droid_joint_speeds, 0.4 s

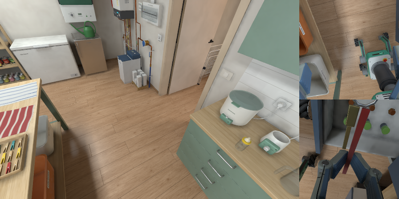R joints 108 14 -11 110 6 -14 -25, 307 -423 294, -29 0 -96, 1 -100 -1, 8. L joints 146 -4 5 47 0 -99 7, 581 221 904, 0 0 -100, 0 -100 0, 116. Torso joints 24. Base. Camera 1339 1779 1625, -63 39 -67, 49 87 4

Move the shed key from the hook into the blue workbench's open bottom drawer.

[-0.09, 0.03, 0.01, -0.06, -0.01, 0.01, -0.01, 1.00, 0.00, 0.00, 0.00, 0.00, 0.00, 0.00, 0.00, 0.00, 0.000, 0.000, 0.000, 0.000]
